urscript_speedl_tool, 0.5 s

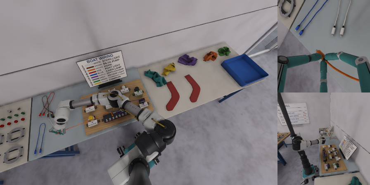R -643 954 137, -51 83 -24, 74 56 36, 7, tips 0 -12 199, 9 4 199, -7 4 199. Base. Camera 1099, 0 89 46, 100 0 0

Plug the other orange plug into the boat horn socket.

speedl(in_tool([0.043, -0.009, -0.220, -0.42, -0.04, -0.10]), a=5)
rq_move(255)
set_thumb([0.000, 0.000, 0.000])
set_index([0.000, 0.000, 0.000])
set_middle([0.000, 0.000, 0.000])
set_base([0.000, 0.000, 0.000])
